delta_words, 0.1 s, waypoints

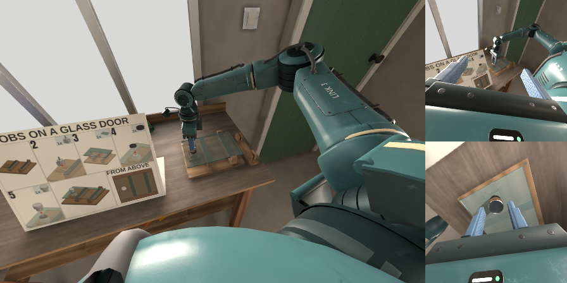R -84 408 420, -1 100 1, -6 -1 100, 46. L -337 64 -18, 47 18 87, 87 9 -49, 110. Base. Head -28 44. Camera 507, 0 69 72, 100 0 0

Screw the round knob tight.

R right 12 up 52 near 1 tipaway 1 tipleft 14 open 7 L near 1 B500500500 E501500
